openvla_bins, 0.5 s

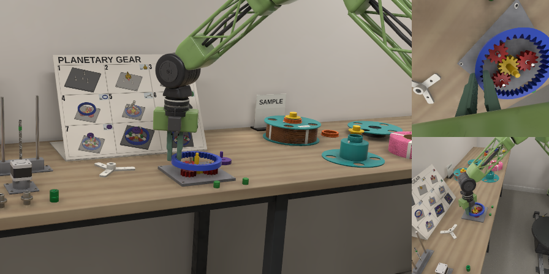R -82 65 1679, -5 97 25, 100 7 -4, 13. Base. Camera 521, 6 -97 -25

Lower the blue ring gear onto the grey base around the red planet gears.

127 130 129 128 128 128 0 128 128 128
